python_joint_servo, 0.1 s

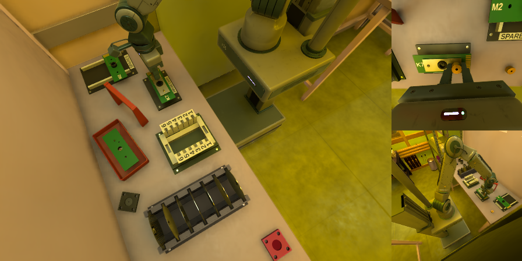R joints -34 32 -48 120 35 43 141, 485 -34 910, 0 0 -100, 6 -100 0, 22. Torso joints 507. Base. Camera 546 428 1440, -15 -35 -93, -88 47 -4
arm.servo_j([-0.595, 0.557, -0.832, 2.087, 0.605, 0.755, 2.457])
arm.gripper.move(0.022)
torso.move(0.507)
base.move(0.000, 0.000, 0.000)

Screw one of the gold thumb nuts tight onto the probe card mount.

arm.servo_j([-0.520, 0.519, -0.728, 2.088, 0.522, 0.721, 2.122])
arm.gripper.move(0.035)
